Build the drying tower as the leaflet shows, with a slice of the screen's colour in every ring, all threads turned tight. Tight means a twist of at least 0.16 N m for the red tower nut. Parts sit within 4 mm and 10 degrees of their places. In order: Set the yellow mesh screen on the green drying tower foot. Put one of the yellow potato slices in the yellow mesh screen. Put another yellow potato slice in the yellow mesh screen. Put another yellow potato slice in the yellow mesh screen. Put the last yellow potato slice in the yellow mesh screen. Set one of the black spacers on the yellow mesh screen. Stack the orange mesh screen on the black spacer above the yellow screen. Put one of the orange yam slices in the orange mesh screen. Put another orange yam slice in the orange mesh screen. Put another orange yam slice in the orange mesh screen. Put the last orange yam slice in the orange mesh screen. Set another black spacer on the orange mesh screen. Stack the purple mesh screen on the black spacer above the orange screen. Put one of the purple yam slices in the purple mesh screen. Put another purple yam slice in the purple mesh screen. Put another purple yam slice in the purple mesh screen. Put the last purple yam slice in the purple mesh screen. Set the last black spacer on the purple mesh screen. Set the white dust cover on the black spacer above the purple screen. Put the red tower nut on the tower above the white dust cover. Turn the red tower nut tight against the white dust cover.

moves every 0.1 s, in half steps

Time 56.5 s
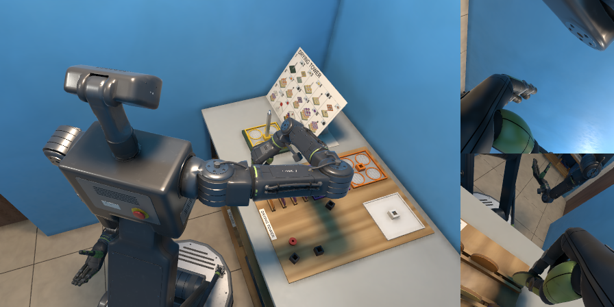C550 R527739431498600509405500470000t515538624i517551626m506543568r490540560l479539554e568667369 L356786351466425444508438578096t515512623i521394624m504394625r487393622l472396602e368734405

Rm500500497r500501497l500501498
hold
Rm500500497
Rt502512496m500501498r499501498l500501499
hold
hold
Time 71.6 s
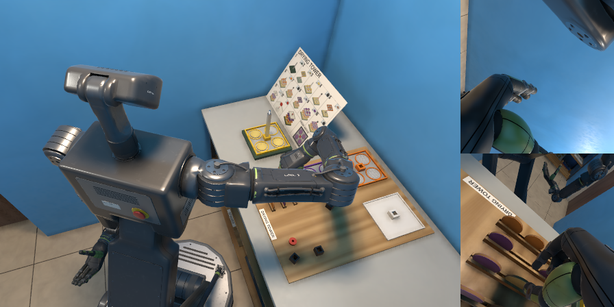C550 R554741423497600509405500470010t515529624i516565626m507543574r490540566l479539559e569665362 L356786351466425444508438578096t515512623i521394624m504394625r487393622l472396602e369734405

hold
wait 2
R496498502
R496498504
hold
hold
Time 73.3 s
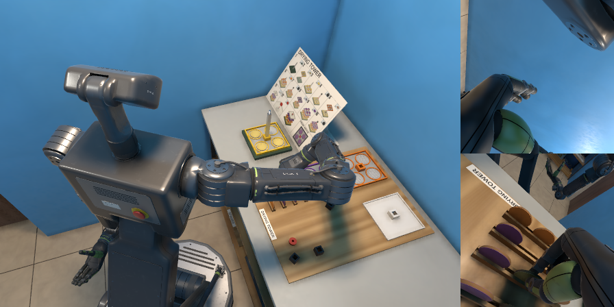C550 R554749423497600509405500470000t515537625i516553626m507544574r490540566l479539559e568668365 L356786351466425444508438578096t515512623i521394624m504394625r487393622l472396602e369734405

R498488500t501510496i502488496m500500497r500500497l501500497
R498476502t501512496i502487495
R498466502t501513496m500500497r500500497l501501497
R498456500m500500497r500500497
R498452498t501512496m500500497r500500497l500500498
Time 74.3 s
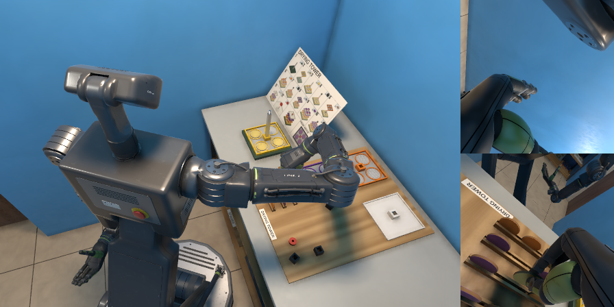C550 R554739423497600509405500470000t515538624i517551626m507544565r491541557l479540552e569665361 L356786351466425444508438578096t515512623i521394624m504394625r487393622l472396602e369734405

R499484514500508498500r499501499
R502474526502518498500
R501480532502526496500m500501499r499501499l500501499
R499490530503534494500
R498496528503538494500
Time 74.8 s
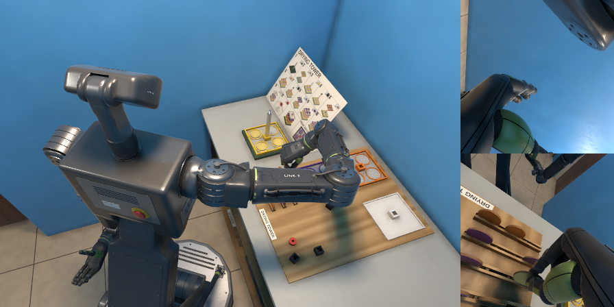C550 R555735430503599510400503492000t515538624i517551626m507545563r490542556l478542551e569664361 L356786351466425444508438578096t515512623i521394624m504394625r487393622l472396602e369734405

R498498522505538492500
R496500520505536490500
R496500520503536490500
R496500522503536490500
R496500524505536490500
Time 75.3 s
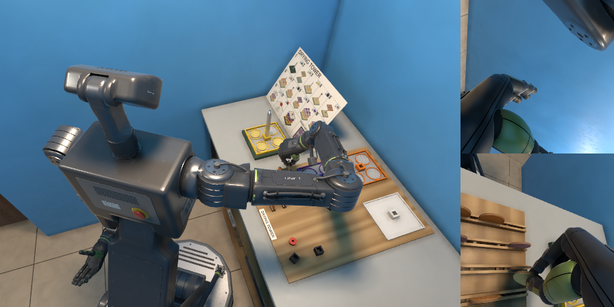C550 R555736436515598510404511526000t515538624i517551626m507545563r490542556l478542551e569663357 L356786351466425444508438578096t515512623i521394624m504394625r487393622l472396602e369734405

R496500522505536490500
R496500522503536488500
R496500522503536488500
R496500524505536490500
R496500522505536490500
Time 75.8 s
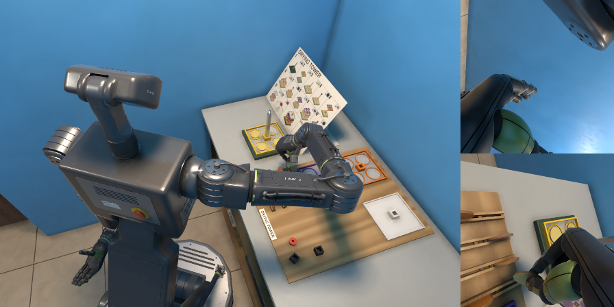C550 R555736442527596507420518557000t515538624i517551626m507545563r490542556l478542551e569663356 L356786351466425444508438578096t515512623i521394624m504394625r487393622l472396602e369734405

R496500522505538490500
R498500524505538492500e501496512
R498500524503538492500e500496518
R498500524503538492500e500500520
R496500524505538494500
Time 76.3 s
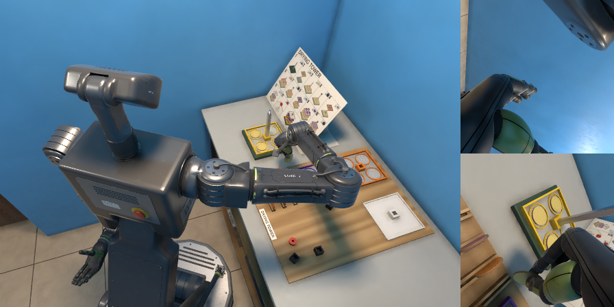C550 R555737448535594499446521581000t515538624i517551626m507545563r490542556l478542551e569663359 L356786351466425444508438578096t515512623i521394624m504394625r487393622l472396602e369734405

R496500524504538496500
R498500522504538496500
R498498522504538496500
R498498524504538498500
R498500524504538500500
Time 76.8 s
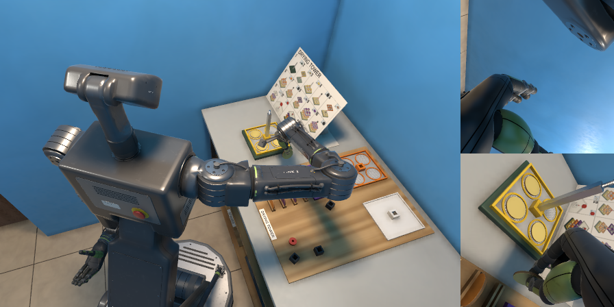C550 R555737454534593490478518596000t515538624i517551626m507545563r490542556l478542551e569665366 L356786351466425444508438578096t515512623i521394624m504394625r487393622l472396602e369734405

R500500524502538500500
R500498522502538502500
R498498522504538502500
R498498522504538502500e493504536
R500498522502538504500e493500536
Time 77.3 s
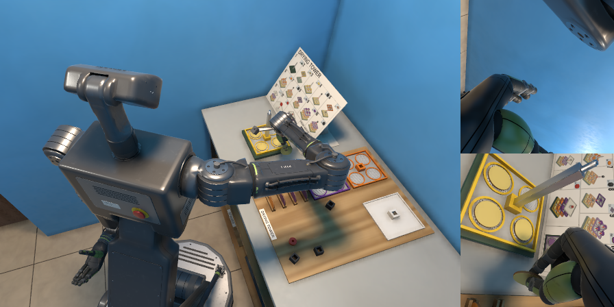C550 R555738460527595481512516598000t515538624i517551626m507545563r490542556l478542551e567667375 L356786351466425444508438578096t515512623i521394624m504394625r487393622l472396602e369734405

R500498522501536506500
R500498522503536506500
R498498520503536508500
R498498520501536508500
R500498520501536510500
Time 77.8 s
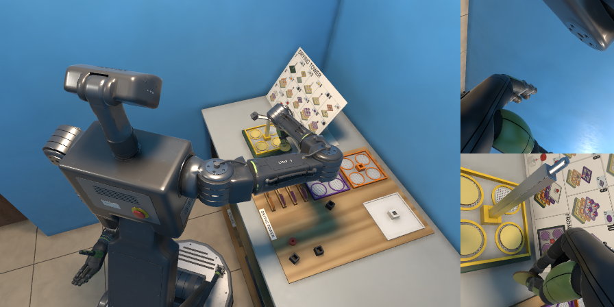C550 R554738466512596476543517589000t515538624i517551626m507545563r490542556l478542551e565669383 L356786351466425444508438578096t515512623i521394624m504394625r487393622l472396602e369734404

R500498520501536510500
R500498518501536510500
R500496518503536510500
R498498518503536512500
R498498518501536512500
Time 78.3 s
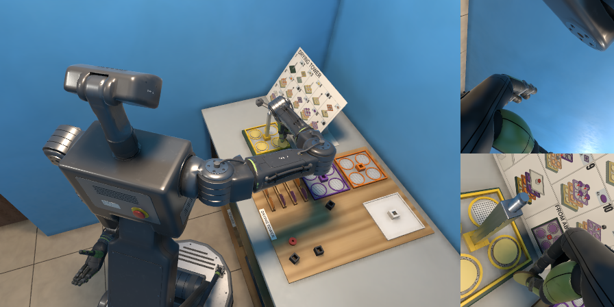C550 R554738471492597477568522570000t515538624i517551626m507545563r490542556l478542551e562671390 L356786351466425444508438578096t515512623i521394624m504394625r487393622l472396602e369734404

R500498518501534512500e487500529
R500496518501534512500e490496523
R501496516501536514500t503512496i502489496r500501499
R499498516501536514500
R499498516501534512500
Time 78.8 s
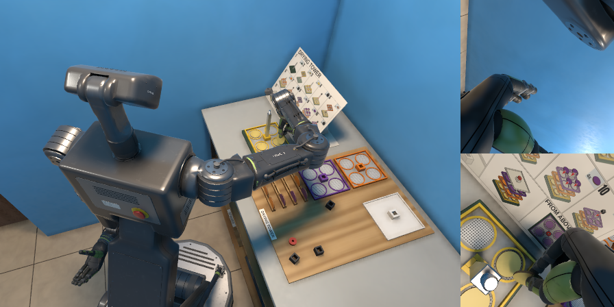C550 R554738476475595482583531547000t515538624i517552626m507545563r490543556l478542550e559671397 L356786351466425444508438578096t515512623i521394624m504394625r487393622l472396602e368734405

R499498516501534512500
R499498516501534514500
R499498514501534514500
R499500514501536514500
R499498514503536514500
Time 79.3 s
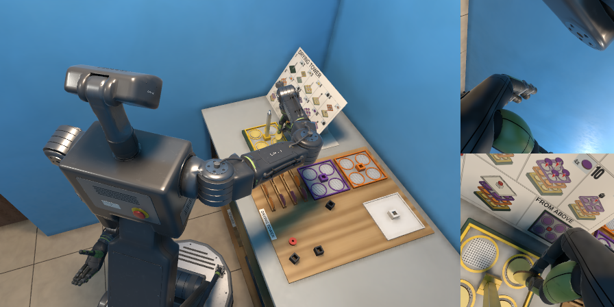C550 R553738481457590495589543515000t515538624i517552626m507545563r490543556l478542550e555673402 L356786351466425444508438578096t515512623i521394624m504394625r487393622l472396602e368734405

R497498514503534512500
R497498514501534512500
R497498514501536512500
R497498516503536512500
R497500514503536512500
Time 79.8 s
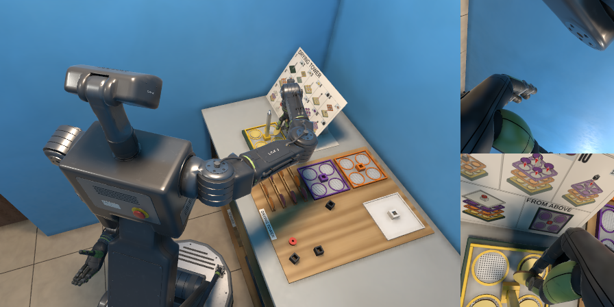C550 R552738486447584513583554487000t515538624i517552626m507545563r490543556l478542550e552675406 L356786351466425444508438578096t515512623i521394624m504394625r487393622l472396602e368734405

R495500514501536512500e489500513
R495500514501534512500e489498513
R495500516503534510500
R493502515503536510500
R492502517505536510500
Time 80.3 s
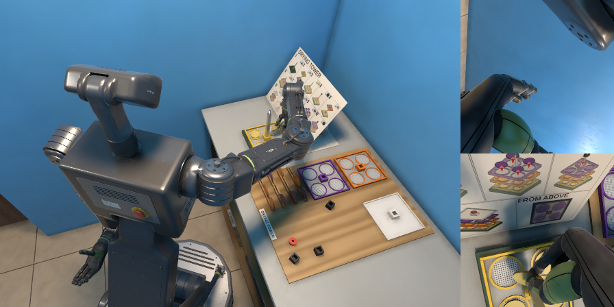C550 R551739491446578532568563462000t515538624i517552626m507545563r490543556l478542550e550676409 L356786351466425444508438578096t515512623i521394624m504394625r487393622l472396602e369734405

R490506521505536510500
R486512525503534510500
R486516523503524508500
R488520517502512504500
R493512507
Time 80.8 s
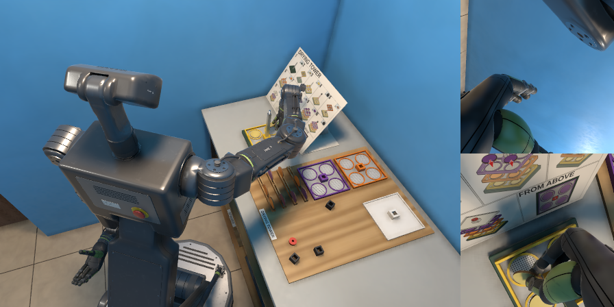C550 R548744498449573545554568450000t515538624i517552626m507545563r490543556l478542550e545679413 L356787351466425444508438578096t515512623i521394624m504394625r487393622l472396602e369734405

R496502502
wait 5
R500496498
hold
hold
hold
R494510499502502500500
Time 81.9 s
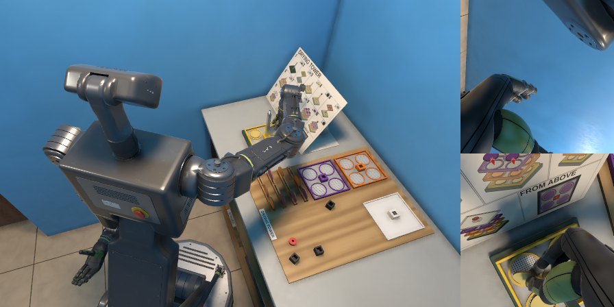C550 R548744498449573545554568451000t515538624i517552626m507545563r490543556l478542550e544679413 L356787351466425444508438578096t515512623i521394624m504394625r487393622l472396602e369734405

R492522503
R492524503
R494518499
R498510498
hold
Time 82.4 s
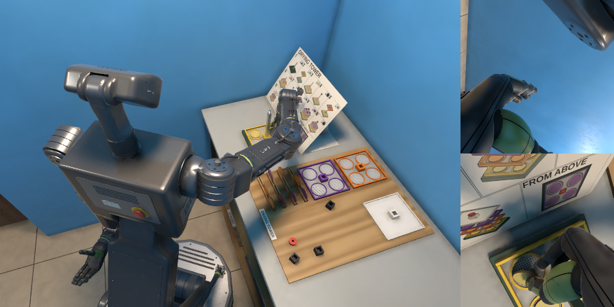C550 R547749498449573546553569451000t515538624i517552626m507545563r490543556l478542550e542682414 L356787351466425444508438578096t515512623i521394624m504394625r487393622l472396602e369734405

hold
R498496498
hold
Rt502510497i501492497
Rt501503499i501497499
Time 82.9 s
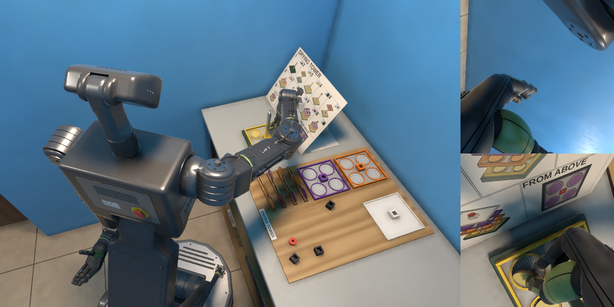C550 R547749498450573546553569451000t515538624i517552626m507545563r490543556l478542550e542682414 L356787351466425444508438578096t515512623i521394624m504394625r487393622l472396602e369734405

R498496500t500499500i500501500
Rt500496500i500503500
Rt500495500i499504500
Rt500483500i498519499m500499505r500498504l500498504
R500496498t500481500i499522499m500499504r500499503l500499503
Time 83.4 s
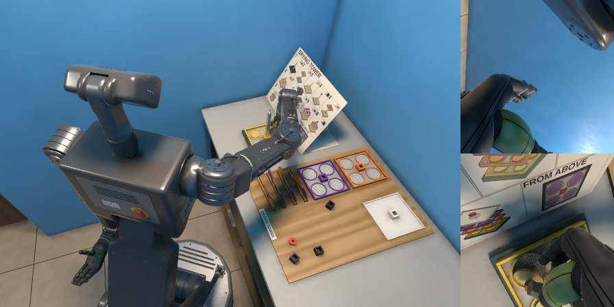C550 R547749498450573546553569451007t515530624i516560626m507544564r490542556l478541551e542682414 L356787351466425444508438578096t515512623i521394624m504394625r487393622l472396602e369734405

R509490489t500487500m500498505r500498506l501498506
R520480476i500507500m500500506r500499504l501499503
R530466454m500500506
R534454437500498498500r500500502l500500502e562478433
R530456416501494490500r500500502l500500503
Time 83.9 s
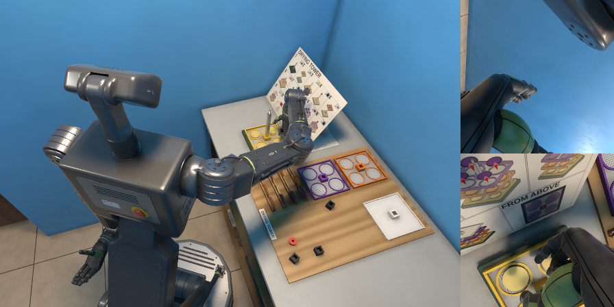C550 R552744492450573547554568451027t515517624i515576625m507543573r490540562l478539556e552679404 L356787351466425444508438578096t515512623i521394624m504394625r487393622l472396602e369734405

R518466405502490482500r500500502l500500502
R510478409500480478500r500500502l501500502
R509484420502472478500r500500502
R510488431504468480500
R512488433504468480500
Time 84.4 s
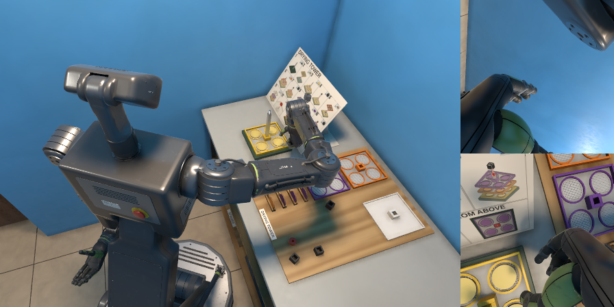C550 R558737467457581540575557465028t515517624i515576625m507543574r490540566l479539560e565674381 L356786351466425444508438578096t515512623i521394624m504394625r487393622l472396602e369734405

R514488433506468480500m500500501
R516490431506468480500
R518492431508470479500
R518492431510470481500
R520492434510468481500
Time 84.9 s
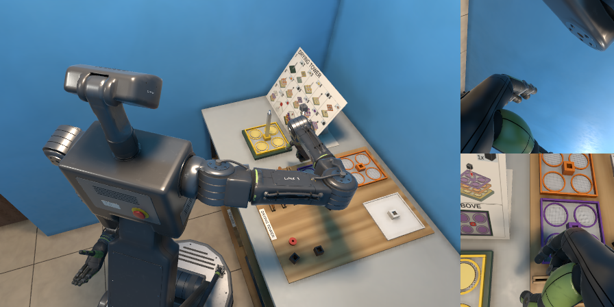C550 R563735449463586534590542493027t515517624i515576625m507543574r490540566l479539560e569668359 L356786351466425444508438578096t515512623i521394624m504394625r487393622l472396602e369734405

R524494434510468481500
R526496436512470483500
R528498436514470483500
R530498434514468483500
R532498437514468483500
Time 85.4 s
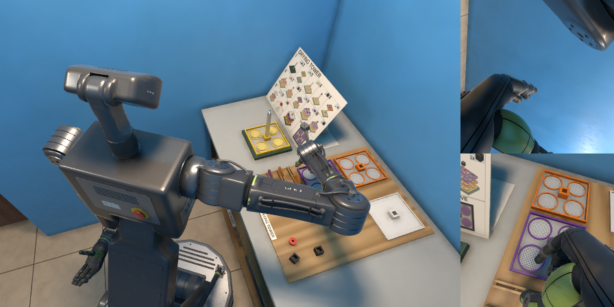C550 R571735431468589533594525524027t515517624i515576625m507543574r490540566l479539560e566657337 L356786351466425444508438578096t515512623i521394624m504394625r487393622l472396602e369734405

R534500439513468485500e476462434
R536502439515468487500
R539504441517470487500
R539508441517470489500
R532508455513474493500
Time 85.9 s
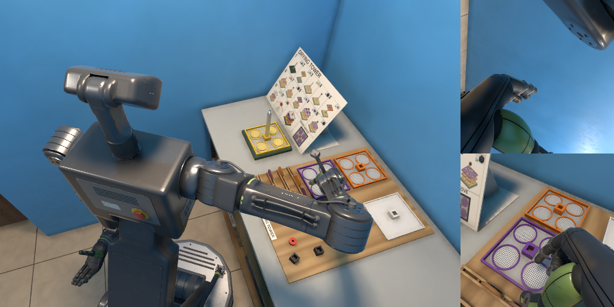C550 R581736414469588536584508553027t515517624i515576625m507543574r490540566l479539560e560647324 L356787351466425444508438578096t515512623i521394624m504394625r487393622l472396602e368734405

R529504466509480493500
R526504474509484495500
R526506474508484497500
R533518465504484498500
R542530456502484498500
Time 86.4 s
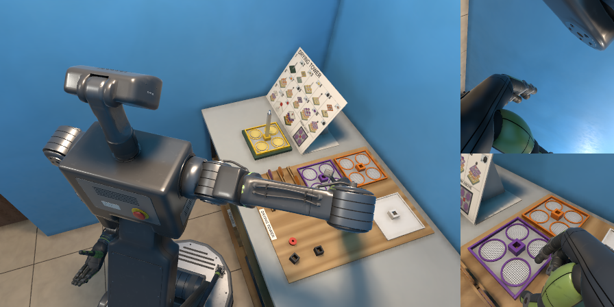C550 R590739404466587537574500567027t515517624i515576625m507543574r490540566l479539560e562639331 L356787351466425444508438578096t515512623i521394624m504394625r487393622l472396602e368734405

R535534465500490500500
R520530482
R505518494
hold
R498498502
